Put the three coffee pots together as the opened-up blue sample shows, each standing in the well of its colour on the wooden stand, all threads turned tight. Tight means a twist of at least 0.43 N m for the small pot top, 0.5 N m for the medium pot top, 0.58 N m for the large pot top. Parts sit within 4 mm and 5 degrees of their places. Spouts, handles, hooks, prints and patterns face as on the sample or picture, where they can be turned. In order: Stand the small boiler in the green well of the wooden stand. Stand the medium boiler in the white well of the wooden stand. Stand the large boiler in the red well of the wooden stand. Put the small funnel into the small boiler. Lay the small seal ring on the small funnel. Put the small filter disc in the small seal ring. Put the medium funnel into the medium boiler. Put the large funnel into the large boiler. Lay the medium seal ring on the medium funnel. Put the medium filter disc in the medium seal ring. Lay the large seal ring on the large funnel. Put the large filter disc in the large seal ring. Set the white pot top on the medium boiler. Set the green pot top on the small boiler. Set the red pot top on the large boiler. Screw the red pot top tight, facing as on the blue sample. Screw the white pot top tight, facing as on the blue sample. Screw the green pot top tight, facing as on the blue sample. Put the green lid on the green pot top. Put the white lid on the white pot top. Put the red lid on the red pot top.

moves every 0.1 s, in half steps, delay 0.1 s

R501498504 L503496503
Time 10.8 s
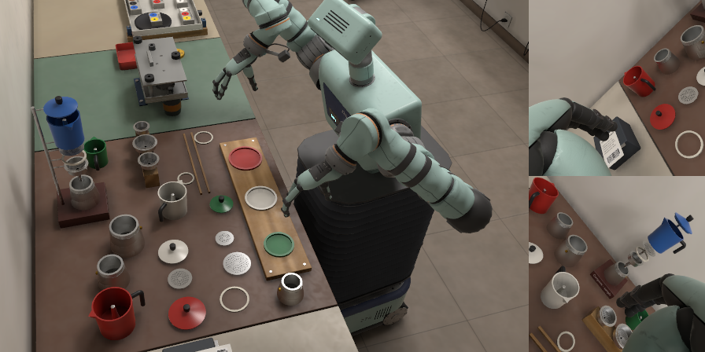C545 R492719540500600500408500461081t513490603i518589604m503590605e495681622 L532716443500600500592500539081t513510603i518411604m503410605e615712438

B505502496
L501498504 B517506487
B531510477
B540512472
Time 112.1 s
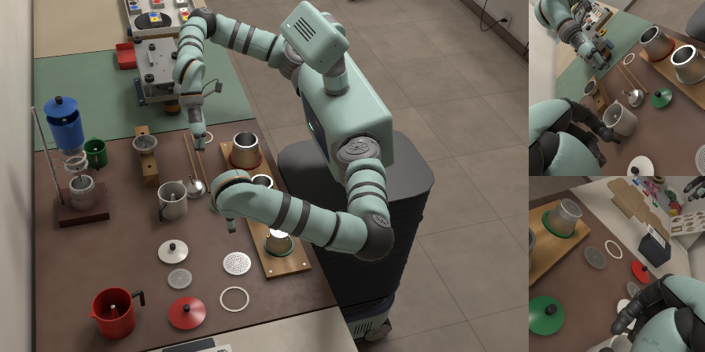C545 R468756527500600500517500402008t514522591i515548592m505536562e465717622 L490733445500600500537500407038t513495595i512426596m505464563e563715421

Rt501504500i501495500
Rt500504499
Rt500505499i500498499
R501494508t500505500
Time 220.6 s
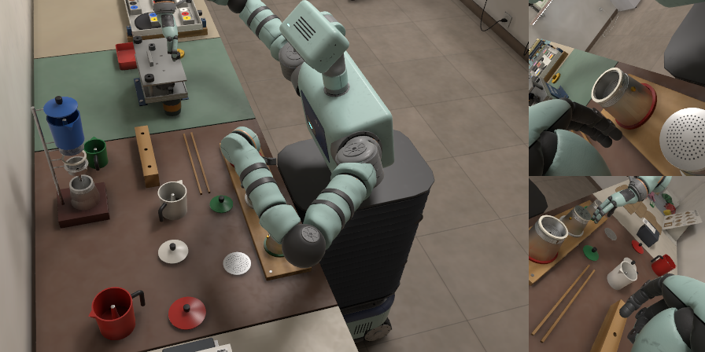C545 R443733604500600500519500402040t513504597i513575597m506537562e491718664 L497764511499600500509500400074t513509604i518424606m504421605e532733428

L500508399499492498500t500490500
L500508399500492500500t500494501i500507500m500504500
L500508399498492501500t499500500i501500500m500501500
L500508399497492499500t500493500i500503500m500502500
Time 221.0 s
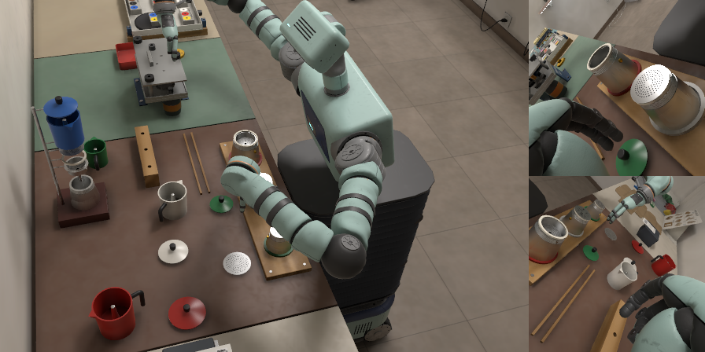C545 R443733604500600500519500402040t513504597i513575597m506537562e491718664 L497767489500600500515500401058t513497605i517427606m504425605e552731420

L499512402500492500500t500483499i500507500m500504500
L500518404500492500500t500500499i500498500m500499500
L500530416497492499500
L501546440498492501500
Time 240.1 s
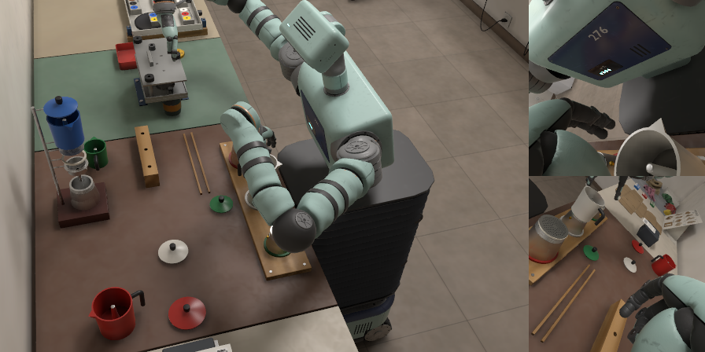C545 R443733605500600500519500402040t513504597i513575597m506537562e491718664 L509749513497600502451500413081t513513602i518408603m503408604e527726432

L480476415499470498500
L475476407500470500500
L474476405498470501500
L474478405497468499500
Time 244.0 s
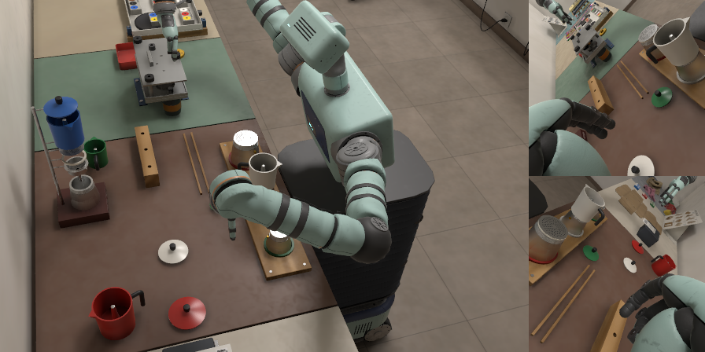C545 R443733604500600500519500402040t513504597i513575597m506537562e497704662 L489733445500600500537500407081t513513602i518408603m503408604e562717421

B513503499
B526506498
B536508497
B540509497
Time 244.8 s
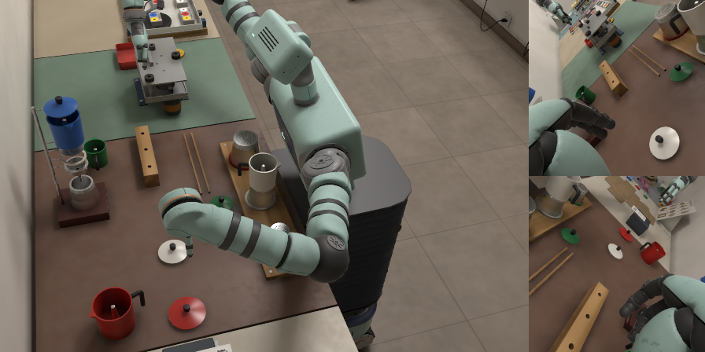C545 R424734594501600500518500402040t513504597i513575597m506537562e481704653 L468735435501600500536500407081t513513602i518408603m503408604e543717411

hold
hold
hold
hold
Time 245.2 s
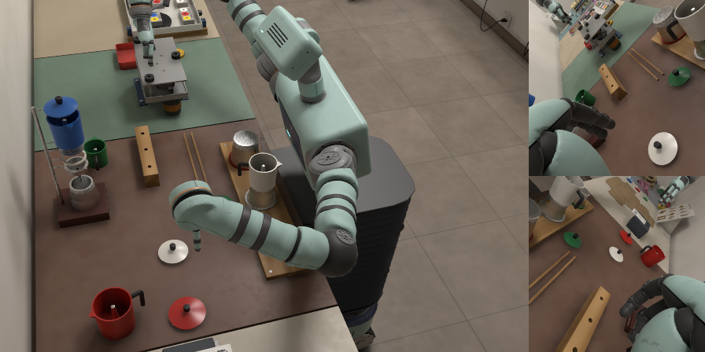C545 R426733596500600500518500402040t513504597i513575597m506537562e481704653 L471733437500600499536500407081t513513602i518408603m503408604e543717411

hold
hold
hold
hold
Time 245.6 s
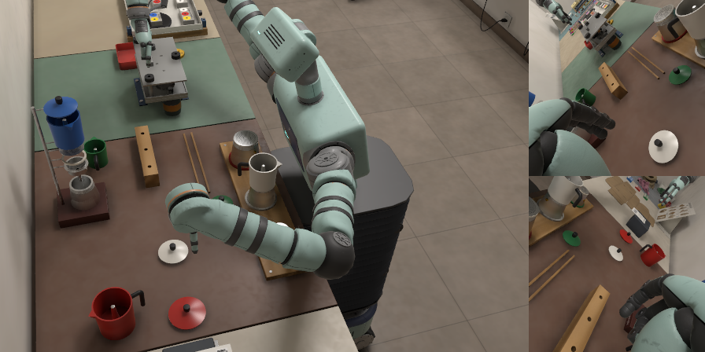C545 R426733595500600500518500402040t513504597i513575597m506537562e481704653 L471733436500600499536500407081t513513602i518408603m503408604e543717411

Rt500499500i500501501m500500501
Rt500493503i501509501m499503510
Rt500480502i502522498m498520528
Rt500471496i504529494m498552533
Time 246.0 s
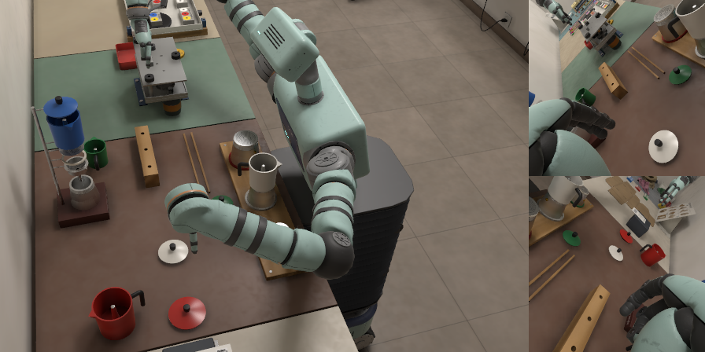C545 R426733595500600500518500402047t513500599i513580598m505538568e480704653 L470734436500600500536500407081t513513602i518408603m503408604e543717411

Rt500474490i504525491m499564520
Rt500483489m500556501
Ri502506496m500531492
hold
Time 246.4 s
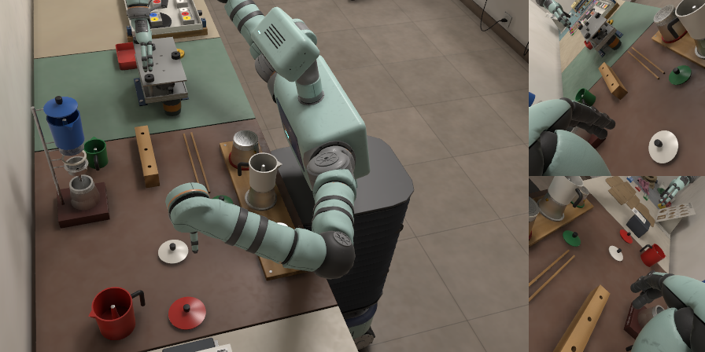C545 R426733595500600500518500402081t513470591i517609590m503603595e481704653 L471733436500600499536500407081t513513602i518408603m503408604e543717411

hold
R494506490500510500500t500504504i500496504m500495505
R483518477500522500500t500510508i500490508m500489509
R472528466500526500500t500511509i500489509m500488509
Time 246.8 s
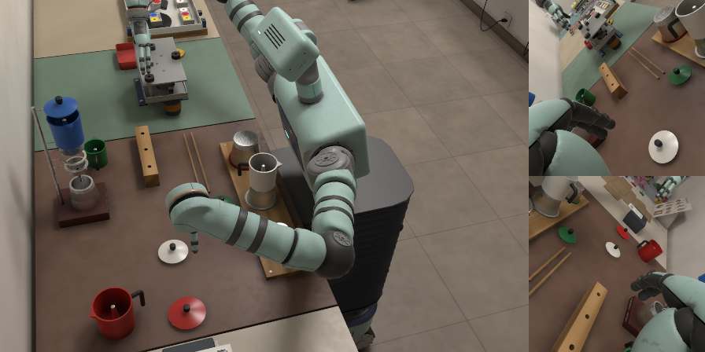C545 R424735594500600500513500401081t513471591i518608591m503608594e480704653 L471733436500600499536500407081t513513602i518408603m503408604e543717411

R462536457500524500500t500509506i500488508m500487508
R455544449500524500500i500488508m500487507
R451548444499526503500t500504502i500488507m500489505
R450550442499526503500t500504502i500494503m500495502
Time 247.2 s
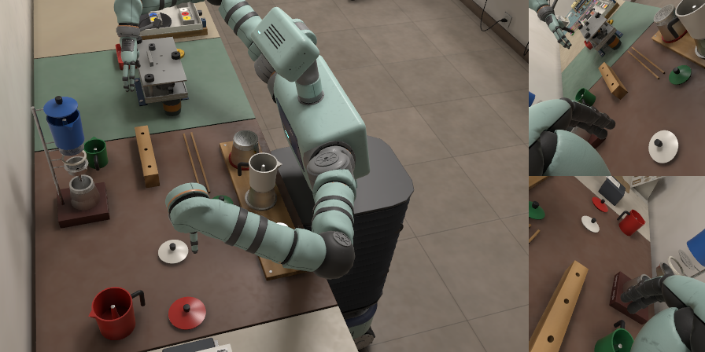C545 R415744584501600501494501400081t513481599i518594602m503592604e475704649 L470733436500600499536500407081t513513602i518408603m503408604e543717411

R449550440499526503500t500506503i500494502m500497500
R449552438499526503500t500507504
R449552440499524503500t500507503e452504441
R449552440499524503500t500506501i500497501m500496501
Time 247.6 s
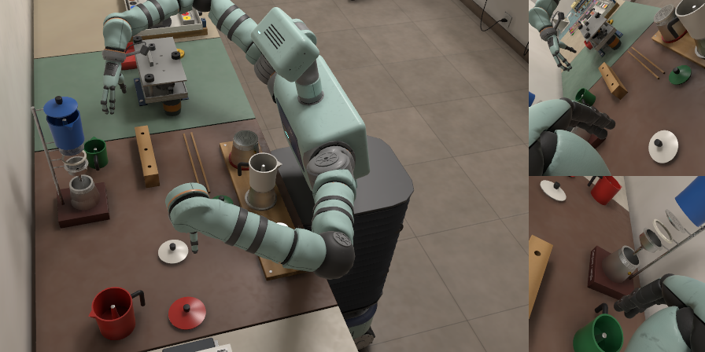C545 R403756570501600500474500403081t513488602i518583606m503587605e465704639 L471733436500600499536499407081t513513602i518408603m503408604e543717411

R449548440499526503500t500498499i500504499m500500501
R454544447501526502500t500501501
R461540455501526502500m500501500
R469532465499526503500
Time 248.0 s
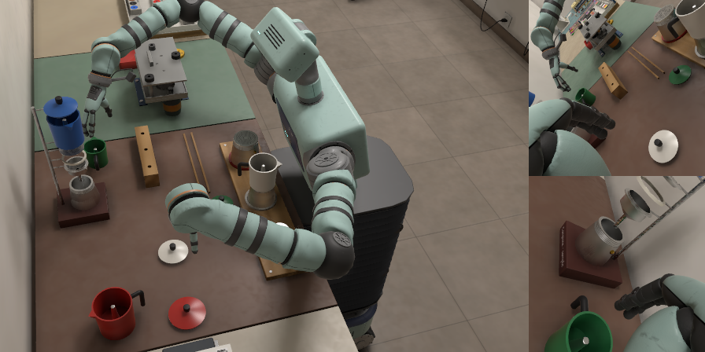C545 R392767558501600501457501410081t513490603i518586605m503587606e456706626 L470733436500600499536500407081t513513602i518408603m503408604e543717411

R477522474499524503500
R488508485498514501500
hold
R503498501
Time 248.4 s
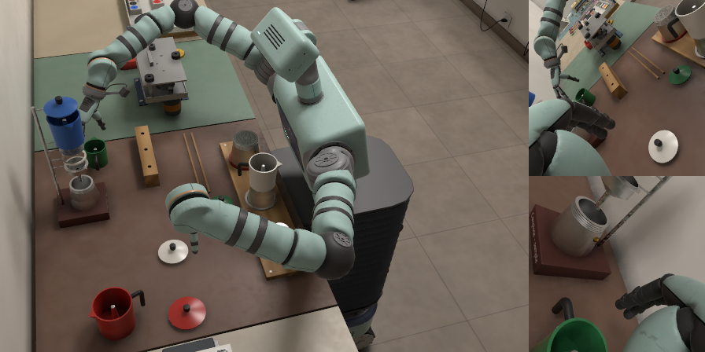C545 R387771553501600500445500417081t513492604i518587605m503586606e453707619 L471733436500600500536500407081t513513602i518408603m503408604e543717411

R503498503501500502500
hold
hold
R504510500500496500500
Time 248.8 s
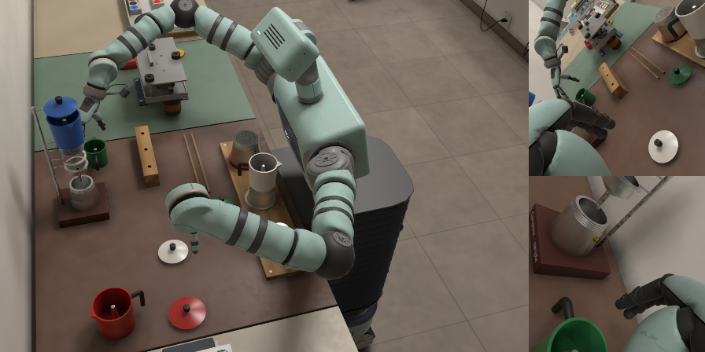C545 R387771553500600500445500417081t513492604i518587605m503586606e453707619 L471733436500600500536500407081t513513602i518408603m503408604e543717411

R504524500500492500500
R504532500500492500500
R504534500500494500500
R503528501
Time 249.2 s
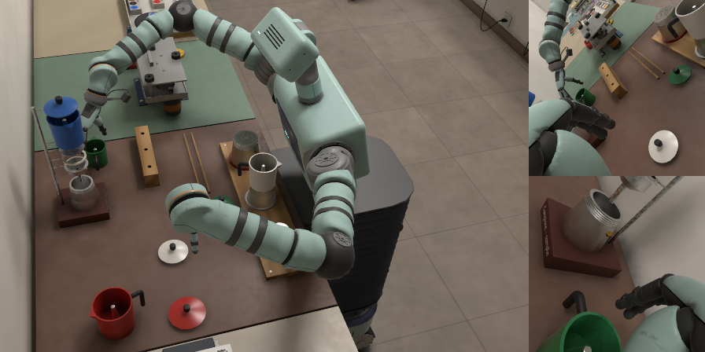C545 R388778553500600500449500414081t513492604i518587605m503586606e451710619 L471733436500600500536500407081t513513602i518408603m503408604e543717411

R503518503
R503512503
R503506501
hold
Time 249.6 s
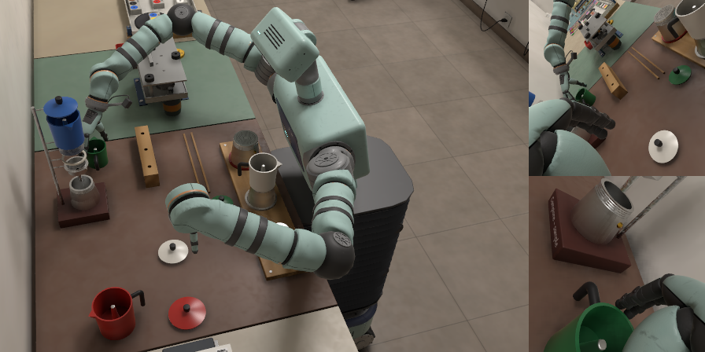C545 R388782553500600500449500414081t513492604i518587605m503586606e450713619 L471733436500600500536500407081t513513602i518408603m503408604e543717411

R503498501
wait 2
Rt500506500i500496500m500496499
hold
Rt500506500i500496500m500495500
Rt500505500i500496500m500494500
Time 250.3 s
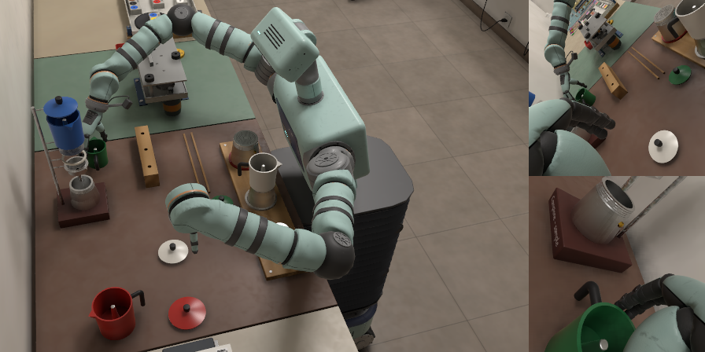C545 R388782553500600500449500414074t513497605i517583605m503583605e450713619 L471733436500600500536500407081t513513602i518408603m503408604e543717411

Rt500506500i500495500m500494500
Rt500506500i500495500m500495500
Rt500506500i500495500m500495500
Rt499500500i500495500m500495500
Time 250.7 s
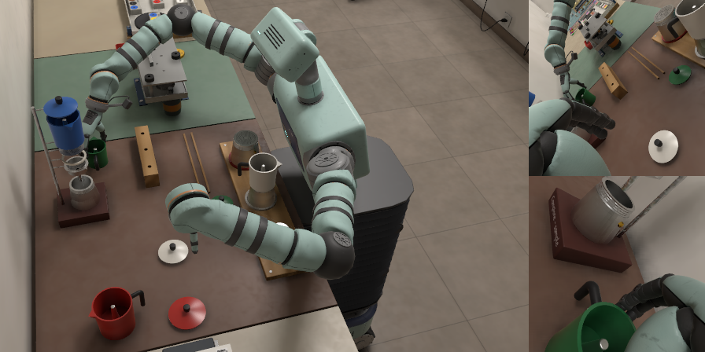C545 R388782553500600500449500414063t513503604i517578605m503577605e450713619 L471733436500600500536500407081t513513602i518408603m503408604e543717411

Rt500505500i500498500m500499500
Rt500515500i500492501m500497500
Rt501526498i500487500m500494500
Rt502527497i500484500m500492500
Ri499483499m500490499
Ri499483499
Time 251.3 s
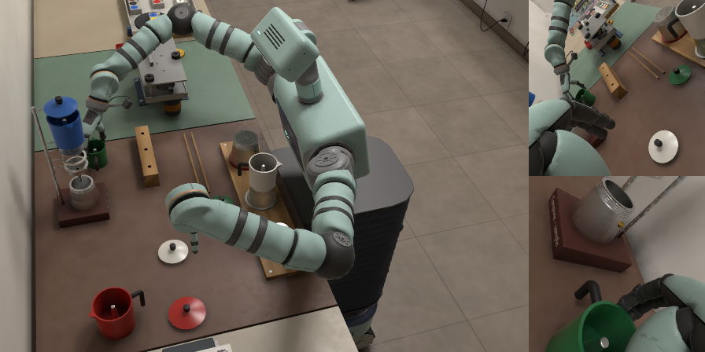C545 R388782553500600500449500414058t513506605i518576606m503575605e450713619 L471733436500600500536500407081t513513602i518408603m503408604e543717411

R503494501
R503486501
R503474501
R503462501
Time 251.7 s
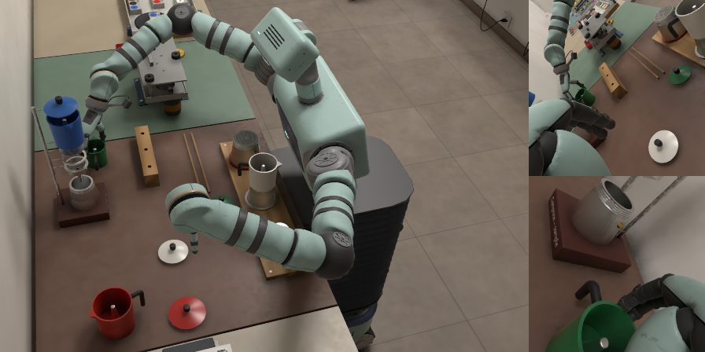C545 R388782553500600500449500414057t513506605i517575605m503575605e451713619 L470733436500600500536500407081t513513602i518408603m503408604e543717411

R503446501
R503432501
R503420501
R503408501
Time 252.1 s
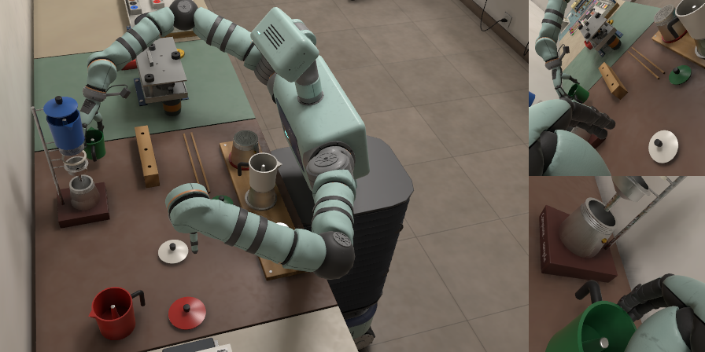C545 R388771553500600500449500414057t513506605i517575605m503575605e452708619 L471733436500600500536500407081t513513602i518408603m503408604e543717411

R501400504
R503400503
R503406501
R503414501
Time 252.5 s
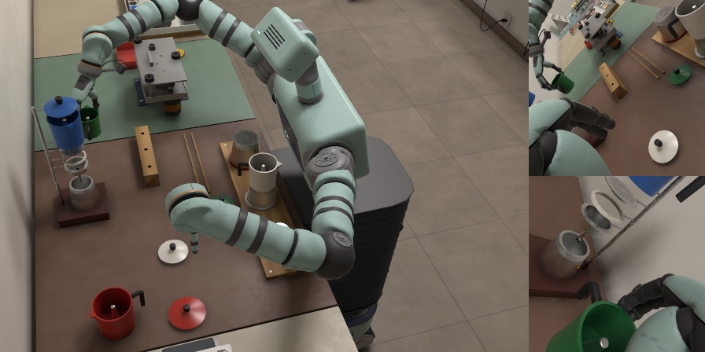C545 R388750553500600500449500414057t513506605i517575605m503575605e456700619 L471733436500600500536500407081t513513602i518408603m503408604e543717411

R503428501
R503442501
R503462501
R501482502
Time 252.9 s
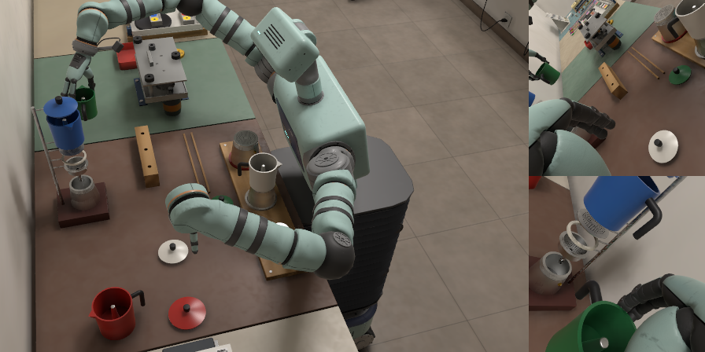C545 R388734553500600500449500414057t513506605i517575605m503575605e458695616 L471733436500600500536500407081t513513602i518408603m503408604e543717411

hold
hold
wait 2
Rt500526496m501491499
R503496503
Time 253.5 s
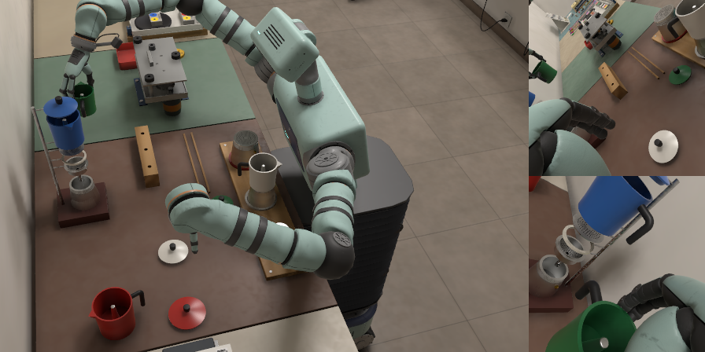C545 R388733553500600500449500414057t513506605i517575605m503575605e458695615 L471733436500600500536500407081t513513602i518408603m503408604e543717411

hold
hold
B499501500
B493506500
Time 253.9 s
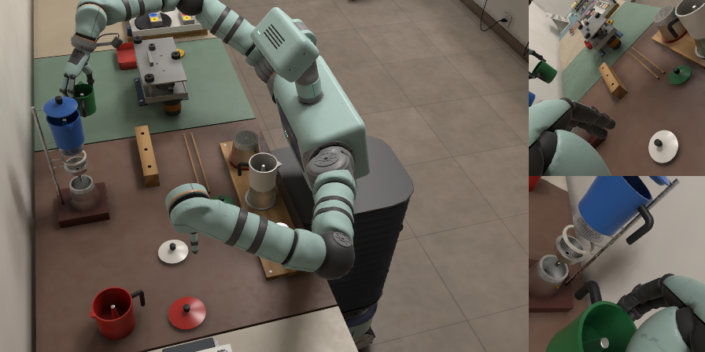C545 R388733553500600500449500414057t512506605i518575605m503575605e458695616 L471733436500600500536500407081t513513602i518408603m503408604e543717411

B482516501
B471525502
R519486493501498502500 B465530502
Rt502526496 B466530502
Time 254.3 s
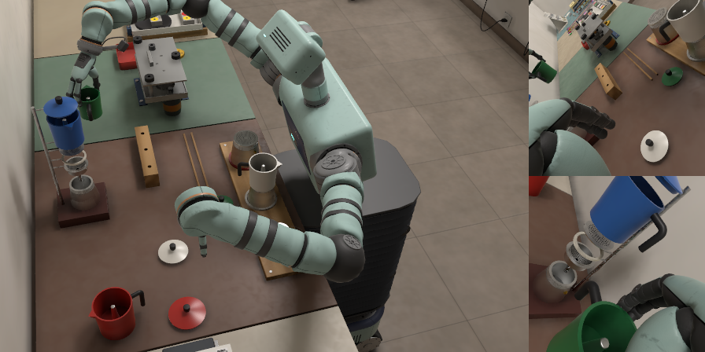C545 R395734549501600500450500414057t512506605i518575605m503575605e467694612 L478734433501600499536499407081t513513602i518408603m503408604e553717407

B473524501
B485513500
R483510511
hold
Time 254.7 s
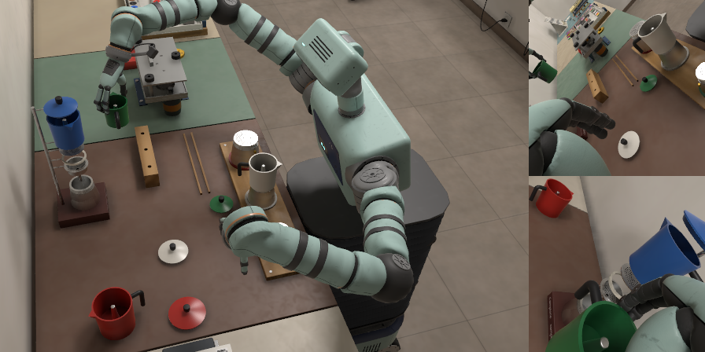C545 R413731540499600501451500413057t512506605i518575605m503575605e480695604 L496733424499600500536500407081t513513602i518408603m503408604e566717400

hold
hold
hold
hold
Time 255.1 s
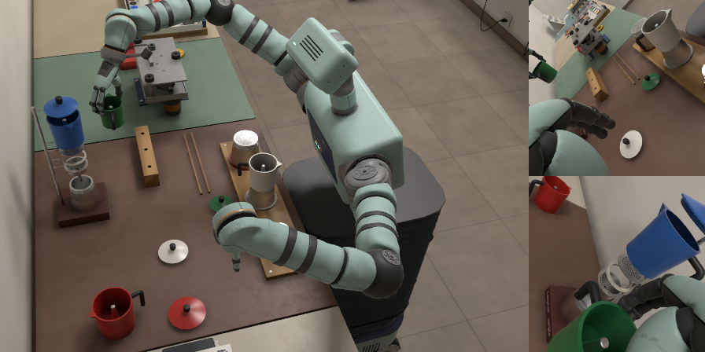C545 R409733542501600500451500413057t512506605i518575605m503575605e480695605 L493734426500600499536499407081t513513602i518408603m503408604e567717400

hold
Rt503526496
hold
hold
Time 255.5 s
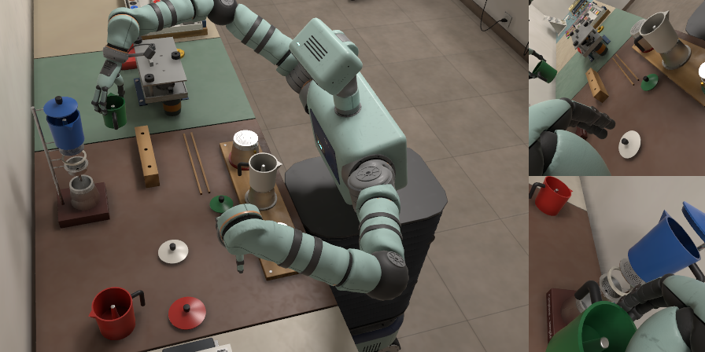C545 R410733541500600500451500413057t513506605i518575605m503575605e480695604 L494734425500600500536500407081t513513602i518408603m503408604e567717400

R521496494500484500500
R539502483500468500500
R548506475500462500500
R559508469500462500500
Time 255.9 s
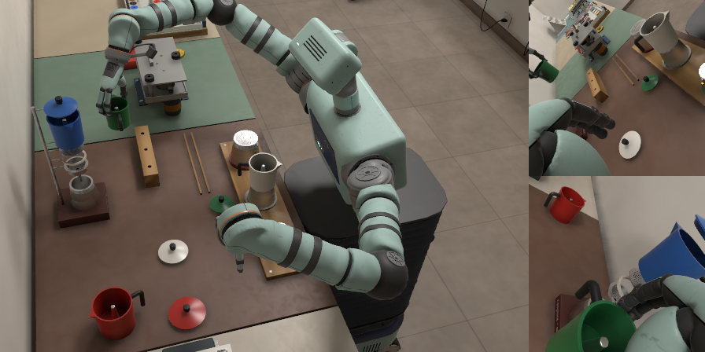C545 R414733539500600500461500408057t514506605i518576605m503575605e480695605 L494733425500600500536500407081t513513602i518408603m503408604e567717400

R571510462500464500500
R580512457500464500500
R585512455497462499500
R585512455499462498500
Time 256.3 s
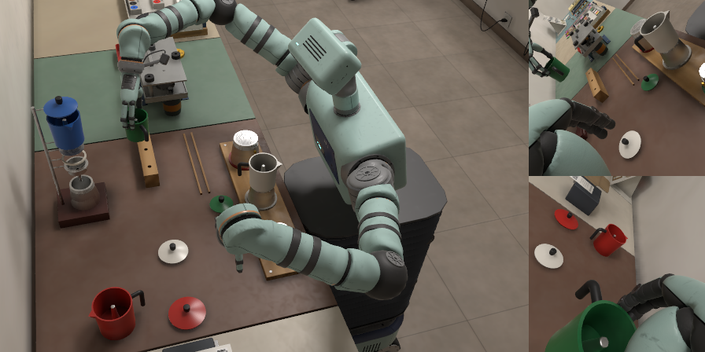C545 R429736531499600501489501401057t514506605i518576605m503575605e480696606 L494733425500600500536500407081t513513602i518408603m503408604e567717400

R584512455499462498500
R583512453499462498500
R585512453500462500500t500525496
R585512455500462500500
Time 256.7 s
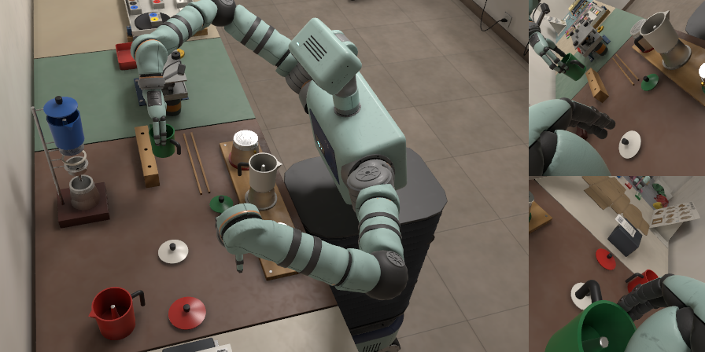C545 R447740520500600500518500402057t514506605i518576605m503575605e479696604 L494733425500600500536500407081t513513602i518408603m503408604e567717400

R585512455499464498500
R584514455499464498500
R582512456499462498500
R584512455499462498500e493502447
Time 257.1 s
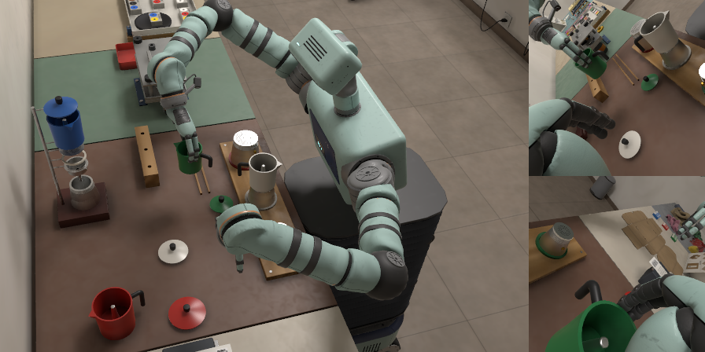C545 R465743509500600501545501411057t513506604i518575605m503575605e477696597 L494733425500600500536500407081t513513602i518408603m503408604e567717400

R584512455498464501500
R584512455498464501500
R584512457499462498500
R582512458499462498500
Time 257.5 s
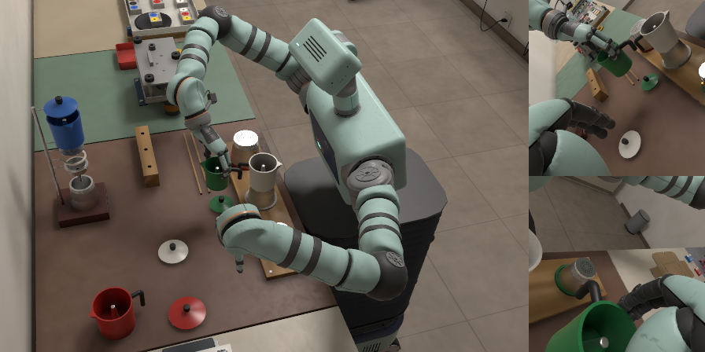C545 R483747498499600500569501428057t513506604i518575605m503575605e476696585 L494733425500600500536500407081t513513602i518408603m503408604e567717400

R582512456499464498500
R584512455500464500500
R584512455498464501500
R580510459497464499500
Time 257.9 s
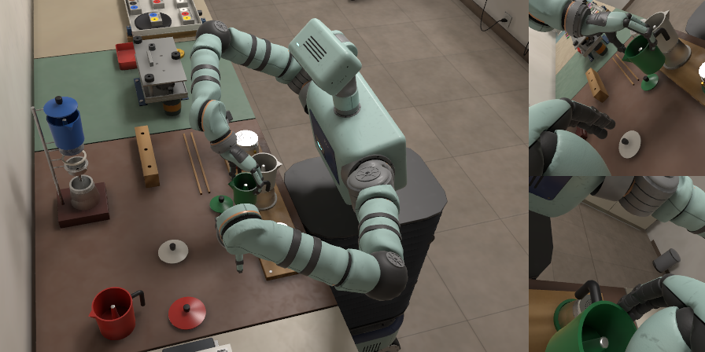C545 R502750487500600501587501450057t513506604i518575605m503575605e477698568 L494733425500600500536500407081t513513602i518408603m503408604e567717400

R572510464499464498500
R563508468500462500500
R550506474498462501500
R540504481497466499500
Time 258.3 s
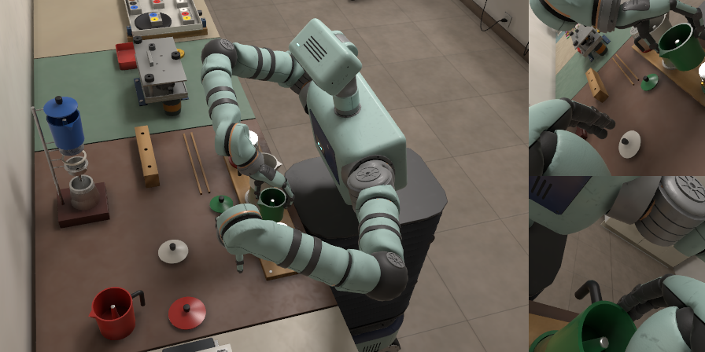C545 R517753478500600501597500477057t513506604i518575605m503575605e482701551 L494733425500600500536500407081t513513602i518408603m503408604e567717400

R522500491499480498500
hold
hold
hold
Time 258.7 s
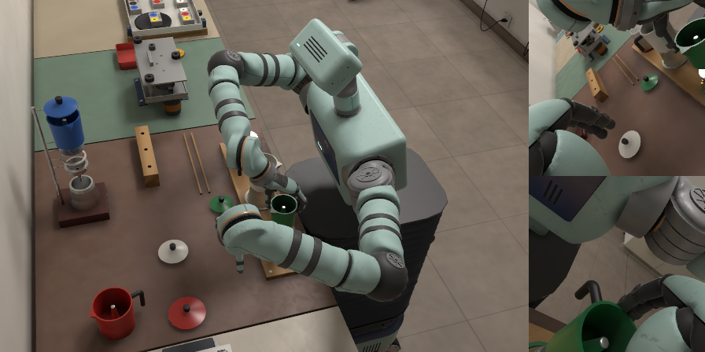C545 R523754475500600500600500494057t513506604i518575605m503575605e486703544 L494733425500600500536500407081t513513602i518408603m503408604e566717400

hold
hold
R501518502
R498536501
